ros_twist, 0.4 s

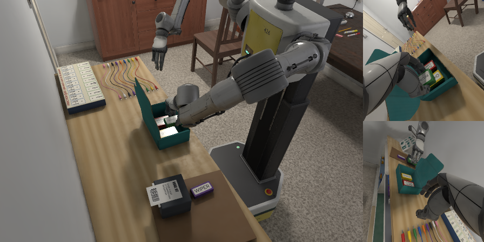R 449 -329 179, 13 22 -97, 49 83 26, 45, tips 14 20 134, 25 81 136, 7 81 135, -11 44 72. L 502 53 151, 8 1 -100, -4 100 0, 43, tips 15 -30 133, 25 -89 135, 7 -89 135, -11 -47 60. Base. Camera 779 806 911, -27 -67 -69, -94 35 3

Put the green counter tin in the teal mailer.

right_twist: {linear: {x: 0.000, y: 0.000, z: 0.000}, angular: {x: 0.00, y: 0.00, z: 0.00}}
right_gripper: {position: 0.046}
right_thumb: {thumb_x: 0.000, thumb_y: 0.000, thumb_z: 0.000}
right_index: {index_x: 0.000, index_y: 0.000, index_z: 0.000}
right_middle: {middle_x: 0.000, middle_y: 0.000, middle_z: 0.000}
right_ring: {ring_x: 0.000, ring_y: 0.000, ring_z: 0.000}
left_twist: {linear: {x: 0.031, y: -0.235, z: -0.003}, angular: {x: 0.00, y: 0.00, z: 0.05}}
left_gripper: {position: 0.028}
left_thumb: {thumb_x: 0.000, thumb_y: 0.000, thumb_z: 0.000}
left_index: {index_x: 0.000, index_y: 0.000, index_z: 0.000}
left_middle: {middle_x: 0.000, middle_y: 0.000, middle_z: 0.000}
left_ring: {ring_x: 0.000, ring_y: 0.000, ring_z: 0.000}
cmd_vel: {linear: {x: 0.000, y: 0.000}, angular: {z: 0.000}}
